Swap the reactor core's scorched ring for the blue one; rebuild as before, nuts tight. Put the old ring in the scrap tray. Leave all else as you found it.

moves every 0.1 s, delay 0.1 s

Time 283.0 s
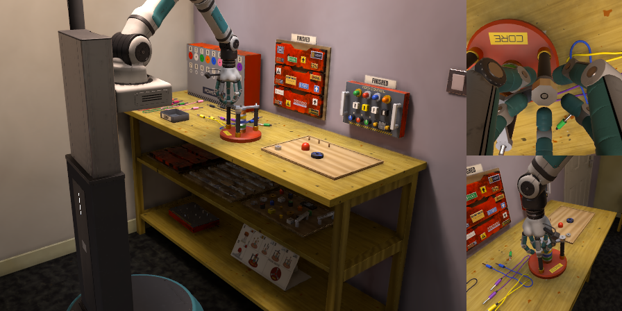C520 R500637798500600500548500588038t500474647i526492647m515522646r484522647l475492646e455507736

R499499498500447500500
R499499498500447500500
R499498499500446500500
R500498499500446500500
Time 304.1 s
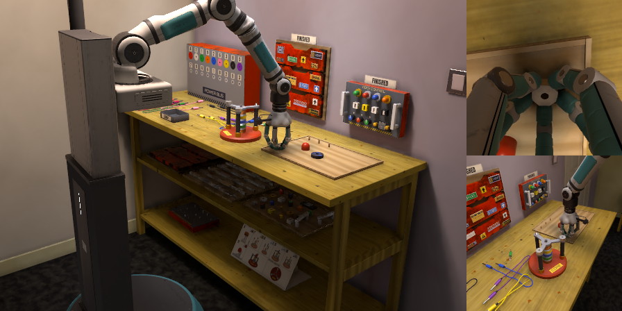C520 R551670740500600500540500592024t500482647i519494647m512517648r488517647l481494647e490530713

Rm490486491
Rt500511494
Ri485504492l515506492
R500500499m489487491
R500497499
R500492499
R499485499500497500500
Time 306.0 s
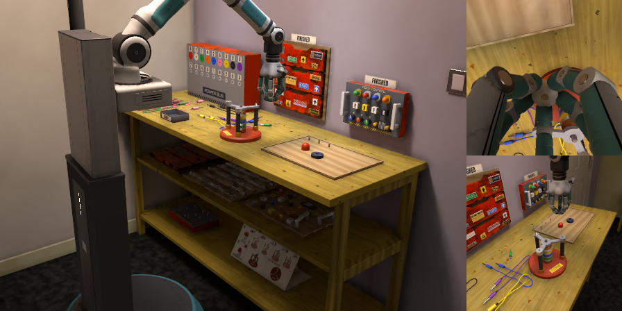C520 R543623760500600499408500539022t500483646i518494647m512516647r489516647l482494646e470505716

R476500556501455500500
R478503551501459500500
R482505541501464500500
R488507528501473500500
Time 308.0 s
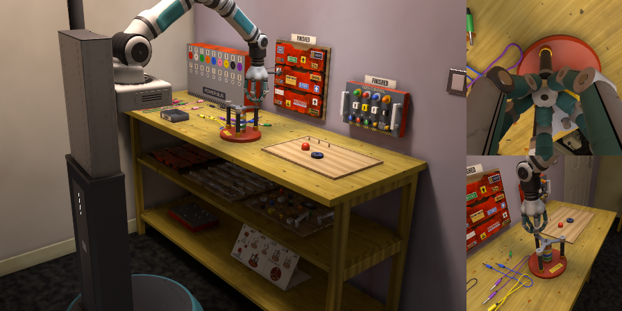C520 R531634793500600500415501447022t500482646i518494646m512516647r488516647l482494646e469516733

R499492498
R500485498
R499481498
R499482498
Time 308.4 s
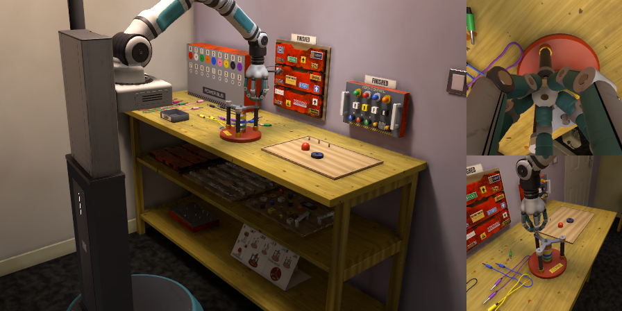C520 R531631793500600500415500447022t500482646i518494646m512516647r488516647l482494646e468515732

R500486499m487488491l514507493
R500492499
hold
hold
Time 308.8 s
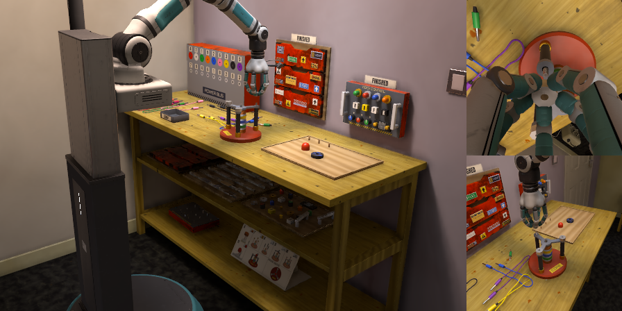C520 R531626793500600500415500447022t500482646i518494646m511516647r488516647l481494647e467512731

hold
R500503498
R500508498
R500513497
R500515497m488488491l514508491
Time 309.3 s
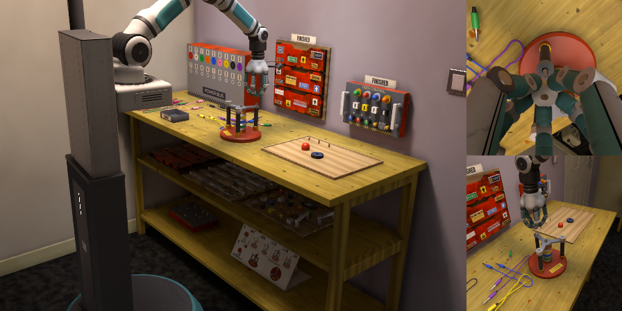C520 R531628793500600500415500447022t500482646i518494646m511516647r488516647l481494647e467513731

R500513498
R500509499
R500506499
R499505498
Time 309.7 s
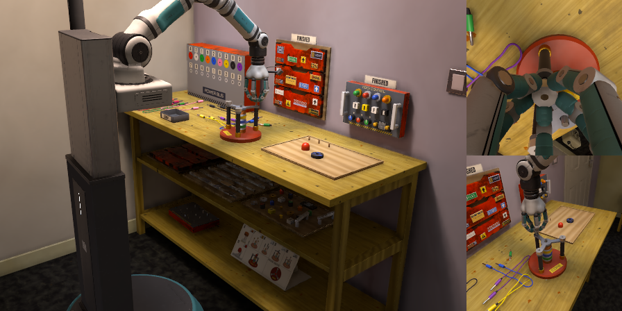C520 R531633793500600500415500447022t500483646i518494646m511516647r488516647l481494647e469516733

hold
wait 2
R500499499
hold
R499501498
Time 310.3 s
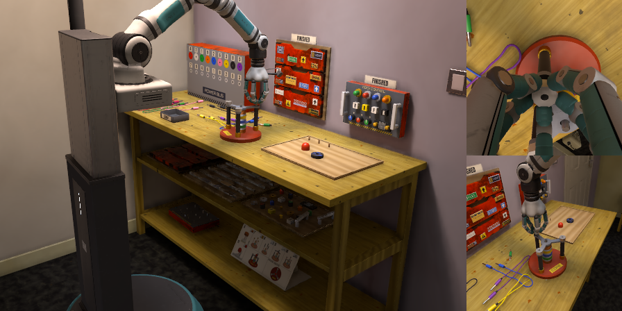C520 R531635793500600500415500447022t500483646i518494646m511516647r488516647l481494647e469517733

R499503498i486503493
R499504498
R499504499500502500500
R498502499500513500500
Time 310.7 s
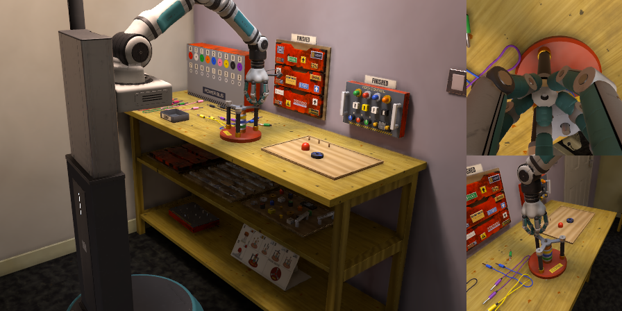C520 R531637793500600500415500447022t500482646i518494646m511516647r488516647l481494647e469517733

R498500498500526500500
R498500498500539500500
R498500499500549500500
R498500499500553501500
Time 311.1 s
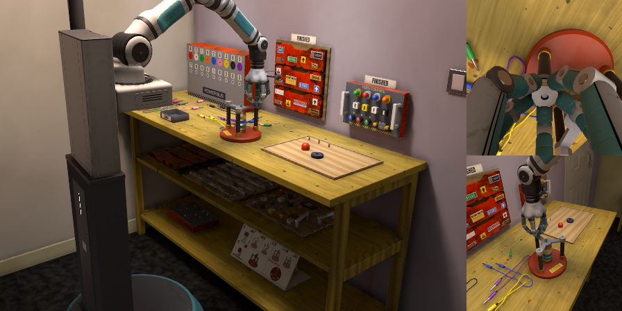C520 R531637793501600500401501488022t500482646i518494647m512516647r489516647l482494646e469517733

R498500499500554501500
R498500499500555500500
R498500499500555500500
R499500499500554500500l514506492
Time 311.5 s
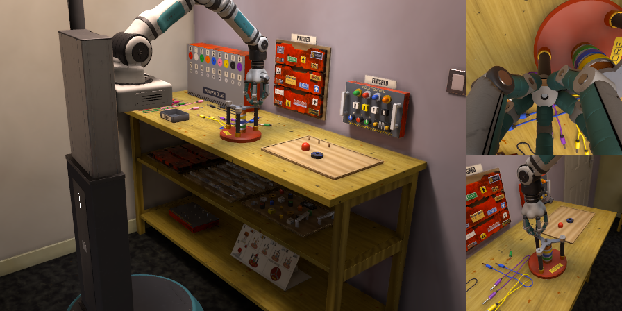C520 R531637792500600500422500562022t500482647i518494647m512516647r489516647l482494646e469517733

R499500499500554500500
R499500500500554500500
R499500500501554500500
R499500500501554500500
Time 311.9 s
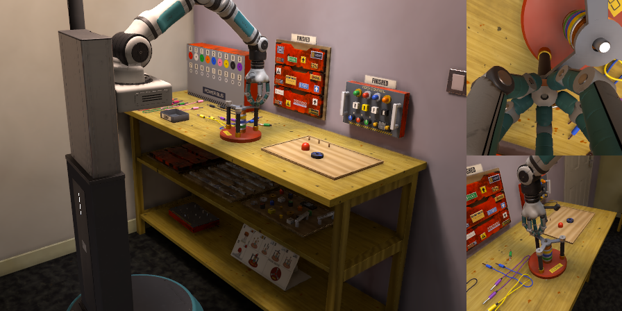C520 R531637792500600499489501599022t500482647i518494647m512516647r489516647l482494646e469518733

R499500500500555500500
R499500500500555500500
R499500499500554500500
R500500499501554500500
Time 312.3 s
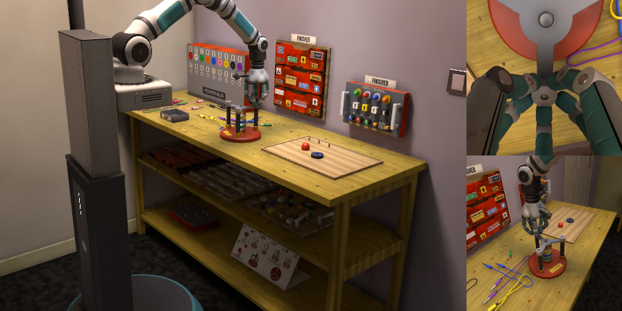C520 R531637792500600500563500578022t500482647i518494647m512516647r488516647l482494646e469518733

R500500499501554500500
R500500499500554500500
R500500499500554500500
R500500499500554500500
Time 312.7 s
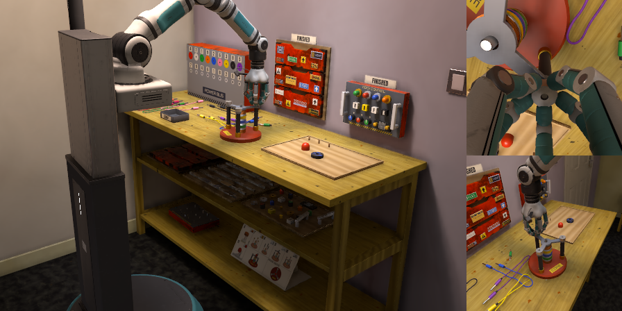C520 R531637793500600500600500510022t500482647i518494647m512516647r489516647l482494646e469518733

R500500499501554500500
R500500499501554500500
R500500498500554500500
R499500498500553500500
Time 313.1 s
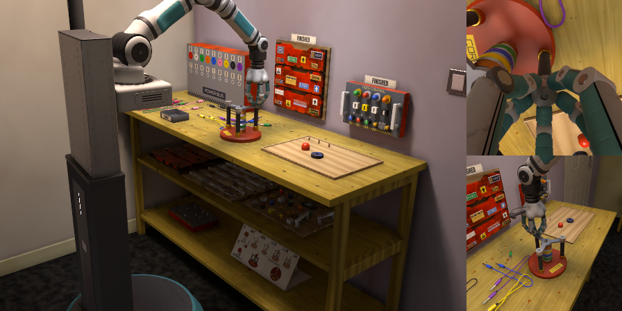C520 R531637793500600500577501436022t500482646i518494647m512516647r489516647l482494646e469518733

R499500498500553500500
R499500498500554500500
R499500498500554500500
R499500498500553500500
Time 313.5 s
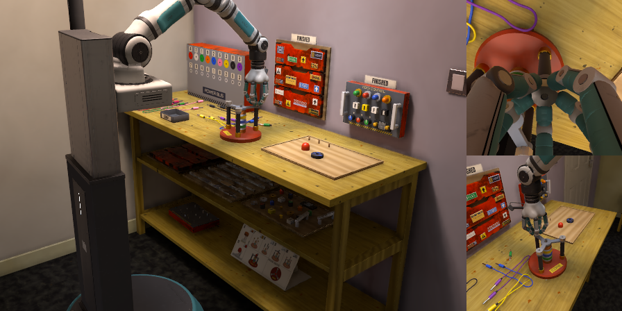C520 R531637793500600500508500400022t500482646i518494647m512516647r489516647l482494646e469518733

R499500498500547500500
R499500498500538500500i487504493r510485491l514508492
R499500498500524500500
R499500498500510500500
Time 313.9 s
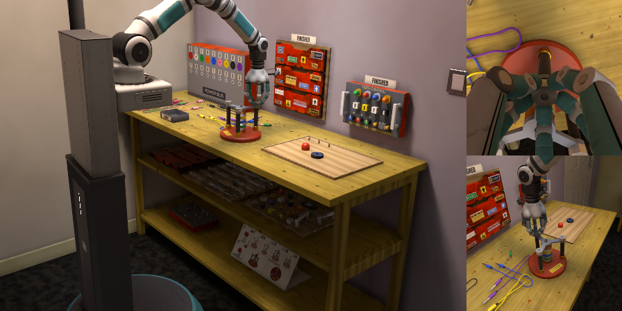C520 R531637793500600500448500414022t500482646i518494647m512516647r489516647l482494646e469517733

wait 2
R498499498t500507497i491502496m492493495r507490494l510505495
Rt500502499i498501499m498498499r502498499l502501499
R499498498t500499500i501500500m500501500r500501500l499500500
R499498498500497500500r499501500
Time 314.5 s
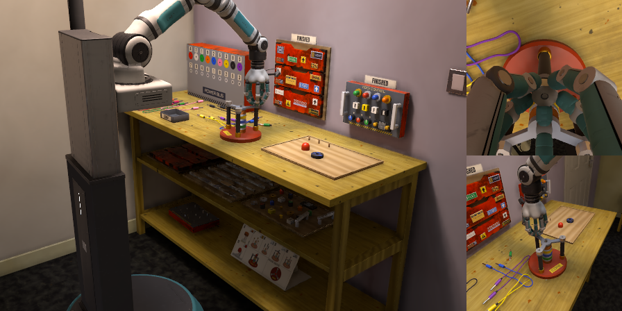C520 R531637793500600500444500417024t500481647i519494647m513516647r488516647l481493647e469517733

R499498499500486500500m500501500l499500500
R499498499500474500500t500500499i500500499
R499498499500461500500t500497499i503499499m502503499r498503499l497499499
R499499498500452500500t500492499i506497499m504505499r496505499l494498499
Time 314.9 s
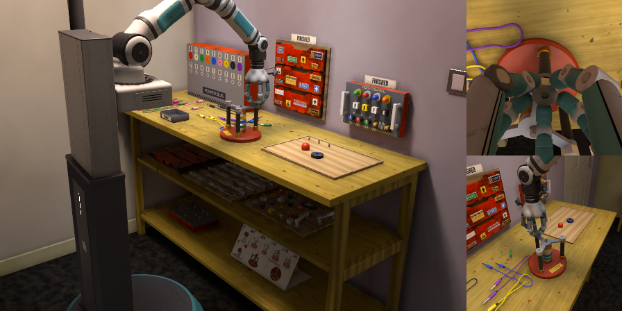C520 R531637793500600500468500405026t500480647i521494647m513518647r487517647l480493647e469517733

R500499498500447500500i506497499m503504500r497505500l495499500
R500499499500446500500t500496500i503498500
R500498499500446500500
R500499499500446500500
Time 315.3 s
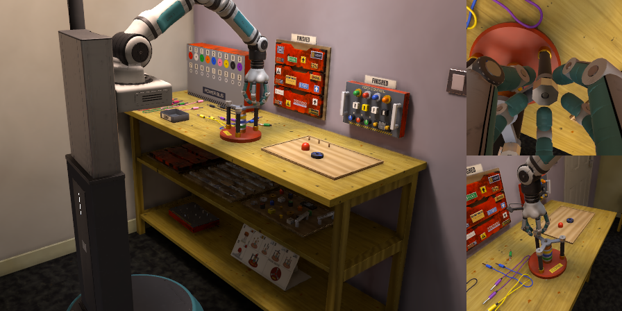C520 R530637793500600500543500410038t500472646i526491646m516522647r484522646l475492647e469517733

R500499498500447500500
R500499498500447500500
R500499498500446500500
R500499499500446500500
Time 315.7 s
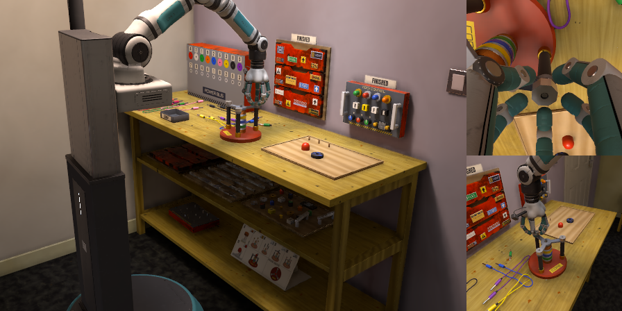C520 R531637793500600500594500467038t500473646i526491646m516522647r484522646l475492647e469517733

R499499499500446500500
R499499499500446501500
R499499498500447501500
R500499498500447500500
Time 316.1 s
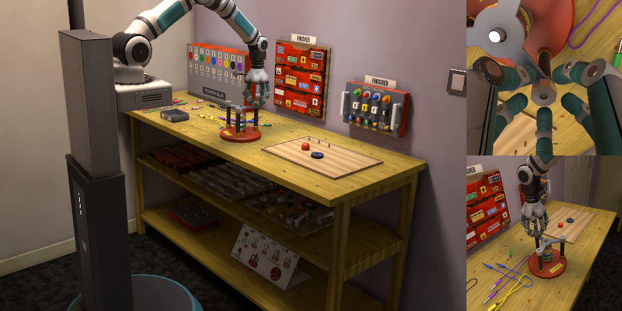C520 R530637793500600500590500544038t500473646i526491646m516522647r484522646l475492647e469517733

R500499498500446500500
R500498499500446500500
R500499499500447500500
R499499498500447500500
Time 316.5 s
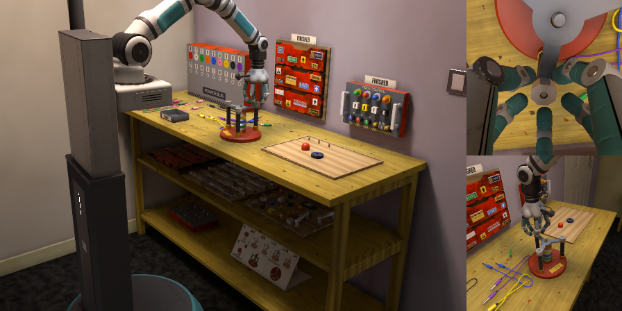C520 R531636793500600500532500595038t500473646i526491646m516522647r484522646l475492647e469518733

R499499498500446500500
R500499499500446500500
R500499499500446500500
R499499498500446500500
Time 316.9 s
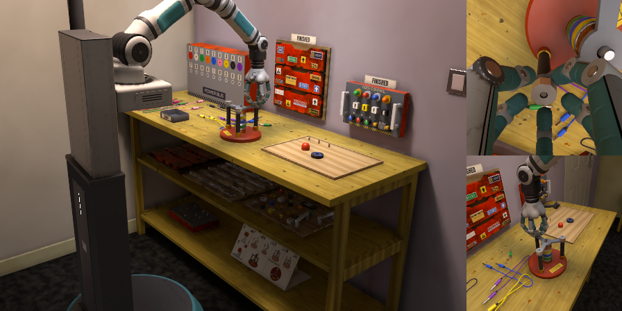C520 R531637793500600499455500589038t500473646i526491646m516522647r484522646l475492647e469518733

R499499498500446500500
R500499499500447500500
R500499499500447500500
R500499498500446500500
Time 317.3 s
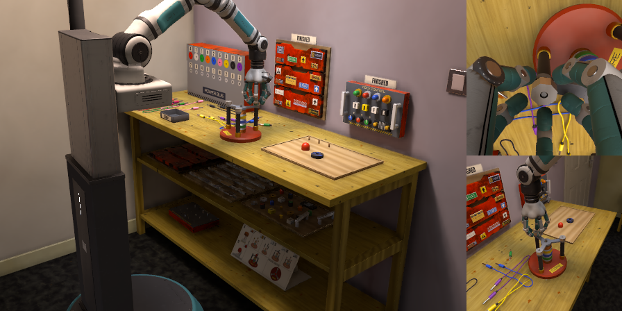C520 R531637793500600499405500531038t500473646i526491646m516522647r484522646l475492647e469517733

R499498498500446500500
R499498498501453500500
R500499499501462500500
R500499499500476500500
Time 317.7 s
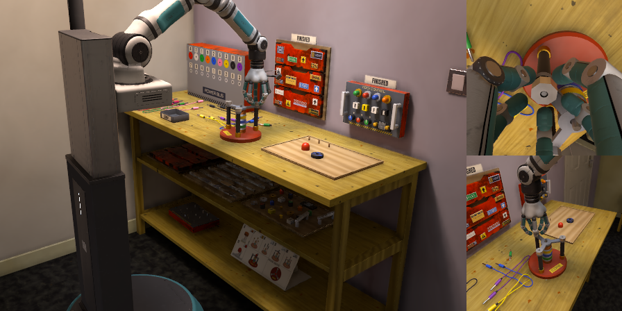C520 R530637792500600500408500460038t500473646i526491646m516522647r484522646l475492647e469517733

hold
hold
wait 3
R500499498
hold
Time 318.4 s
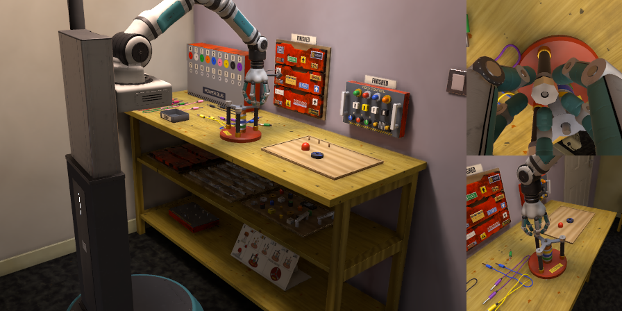C520 R531637793500600500415500447038t500473646i526491646m516522647r484522646l475492647e469517733

hold
R500499498m499499500r500499500l501500500
Rt500503500i497501500m497496500r502497500l504501500
Rt500504500i496502500r503496500l505501500
R500500499500502500500m497496500r503496500l505502500
R500500499500513500500t500504500i496502500m497496500r503496500l505502500
R499499498500526500500t500504500i496501500m497496500r503496500l505502500
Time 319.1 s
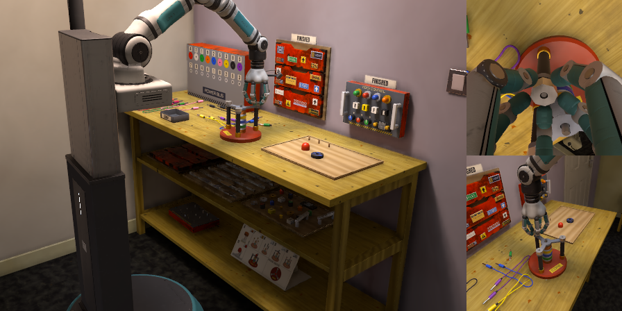C520 R531637792500600500414500448030t500476646i523493646m513518647r487519647l479493647e469517733

R499499498500539500500t500504501i496501501m496495500r503496500l503501500
R500499498500548500500t500504500i495501500m499500499r503495499l501500499
R500500498500552500500t500501500i498501499m497497498r502498499l505501498
R500500498500554500500t500505497i493502496m493492495r505493496l511503495
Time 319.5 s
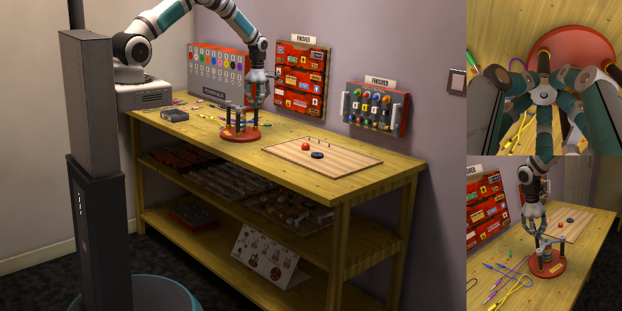C520 R531637792500600499400500498024t500480647i520494648m512516648r488516648l480494648e469517733

R500500499500554500500t500508495i488504493m490487492r509488492l517504492
R500499498500554500500t500510494i485505491m489486490r510486490l518505490
R500499498500554500500
R500499498500554500500i486504492m489487491r509487491l517504491
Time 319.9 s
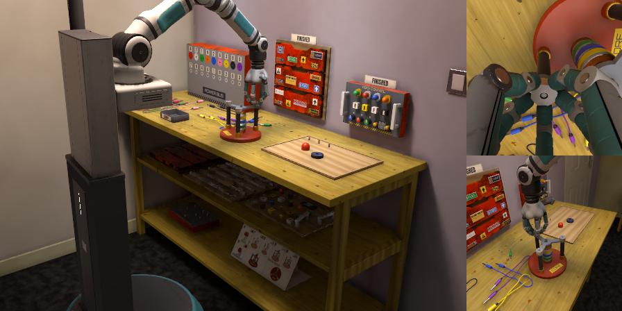C520 R531637793500600499428500570022t500481646i519494646m512515647r489515647l481495647e469518733

R500499498500554500500
R499499498500553500500
R499499498500553500500
R499499498500554500500
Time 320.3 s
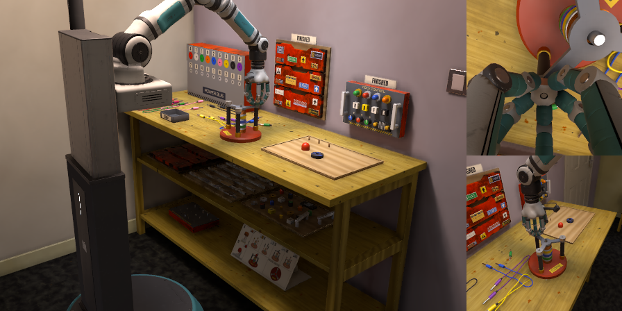C520 R531637793500600500499500600021t500481646i519494646m512514647r489515646l481495647e470518733

R499499498500554500500
R499499498500554500500
R499499498500554500500
R499499498500554500500
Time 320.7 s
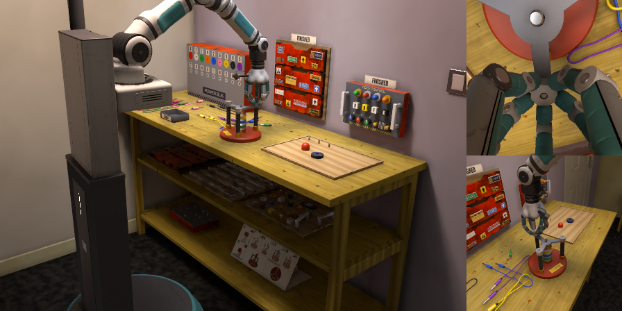C520 R531637793500600500571500571021t500481646i519494646m512514647r489515646l481495647e470518733

R499499498500553500500
R499499498500553500500
R499499498500554500500m488488491l517503491
R499499498500554500500
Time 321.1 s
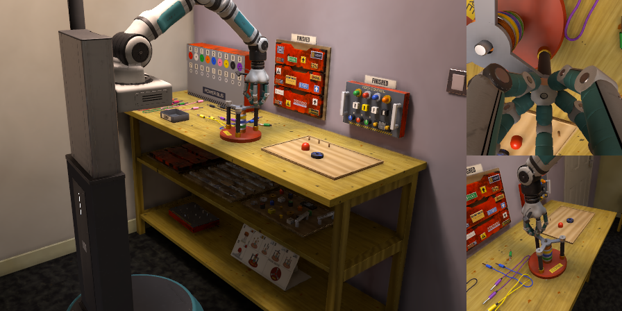C520 R531637792500600500600500500021t500481646i519494646m512514647r489515646l481495647e469518733

R499499498501554500500
R499499499501554500500
R499499499500554500500
R499499499500553500500
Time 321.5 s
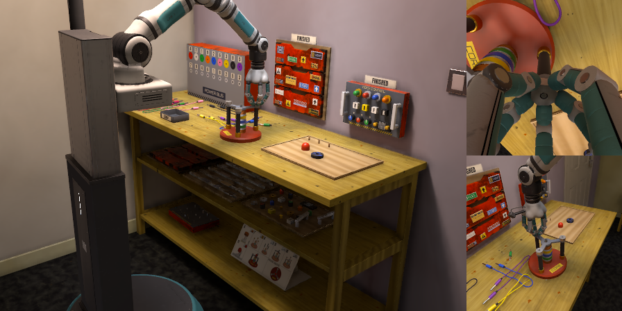C520 R531637792500600500570500429021t500480646i519494646m511514647r489515646l481495647e469517733

R499499499500553500500
R499499499500554500500
R499499499500554500500
R499499499500547500500
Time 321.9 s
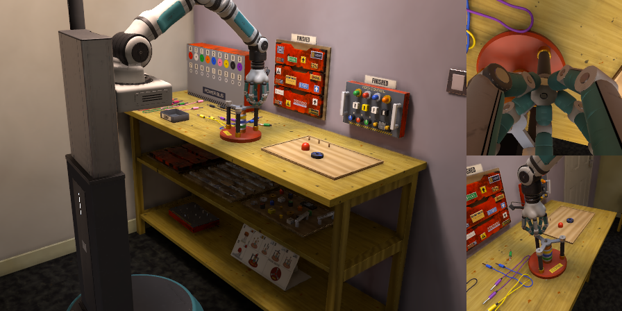C520 R531637792500600500499500400021t500480646i519494646m511514647r489514646l481495647e469518733

R500499499500538500500
R500499499500524499500
R500499499500510499500i486503492l517503491
Ri486502493m489489492r510489492l516503492
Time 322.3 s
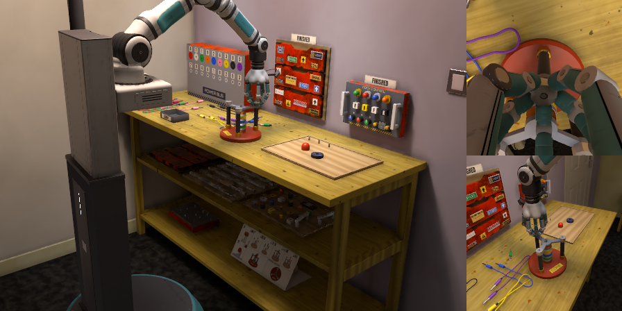C520 R531637792500600500446500416021t500480646i519494646m511514647r489514646l481495647e469518733

hold
Ri487503493m490489492r509489492l515503492
R500498499t500504498i494501497m495495497r504495497l507501497
Rt500499500i501500500m500500501r500499500l500500501
Rm500501500r499500500l499500500
R500498499500499500500t500499500r500500499
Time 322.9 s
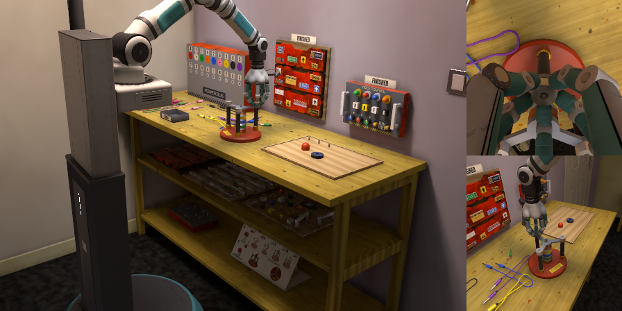C520 R531637792500600500444500417024t500479646i520494646m512516648r488516647l480495648e469518733

R500498499500490500500t500499500i500499500m500500499r500500499l500499499
R500498498501478500500t500498499i501499499m501501499r499501499l499499499
R499498498501465500500t500495500i505498499m504505499r497505499l494498499
R499498498500454500500i506498500m505506499r496506500l494498500
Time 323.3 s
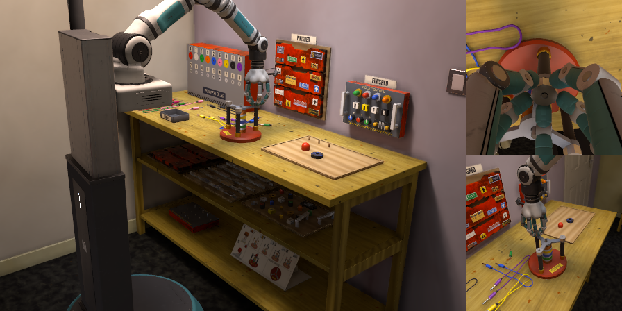C520 R531637792500600500464500407028t500478646i521493646m513517647r487517647l479494647e469517733

R500499499500448500500t500497501i504498501m503504500r497505500l496498500
R500499499500447500500r499502501
R500499498500447500500
R499499498500446500500
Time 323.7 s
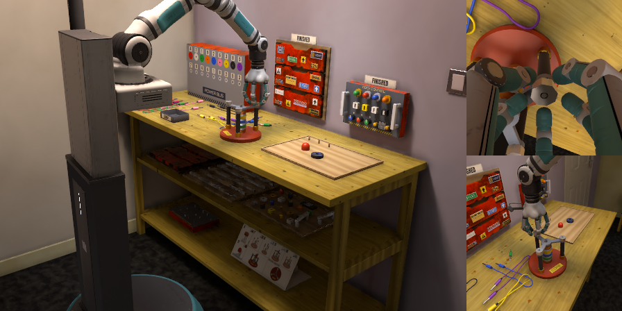C520 R531637793500600500538500407038t500474646i526491647m516522647r484522647l474492647e469517733

R499499498500446500500
R500499499500446500500
R500499499500447500500
R500499498500447500500
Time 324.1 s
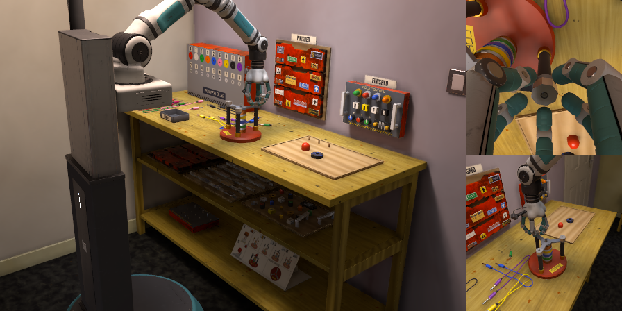C520 R531637793500600500592500462038t500474647i526491647m516522647r484522647l474492647e469517733

R499499498500446500500
R500499499500446500500
R500499499500446500500
R500499498500446500500
